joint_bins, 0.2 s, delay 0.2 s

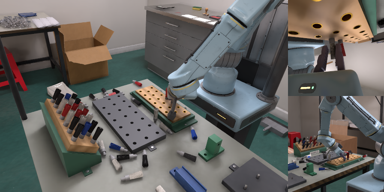R joints -50 41 -41 126 -22 58 122, 379 15 860, -34 -57 -75, 85 -53 2, 20. Torso joints 466. Base. Camera 879 525 1307, -49 -69 -53, -83 56 3

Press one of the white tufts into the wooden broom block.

130 128 128 125 126 133 124 89 128 128 128 128
